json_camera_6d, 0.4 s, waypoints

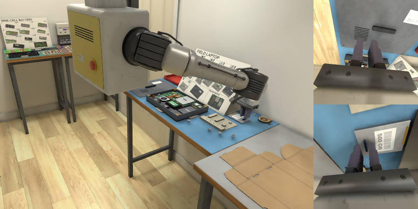R 457 52 1260, -3 90 44, -55 -38 75, 16. L -94 -213 1572, -3 90 44, 83 -22 51, 15. Base. Camera 624, 3 -90 -44
{"right": {"position": [0.457, 0.052, 1.260], "rotation": [-0.836, 0.215, -0.504, -0.547, -0.380, 0.746], "gripper": 0.016}, "left": {"position": [-0.094, -0.213, 1.572], "rotation": [-0.554, -0.378, 0.742, 0.832, -0.218, 0.510], "gripper": 0.015}, "base": [0.000, 0.000, 0.000]}

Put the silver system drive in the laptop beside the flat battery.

{"right": {"position": [0.456, 0.070, 1.269], "rotation": [-0.836, 0.216, -0.504, -0.547, -0.380, 0.746], "gripper": 0.016}, "left": {"position": [-0.094, -0.213, 1.572], "rotation": [-0.554, -0.378, 0.742, 0.832, -0.219, 0.510], "gripper": 0.015}, "base": [0.000, 0.000, 0.000]}
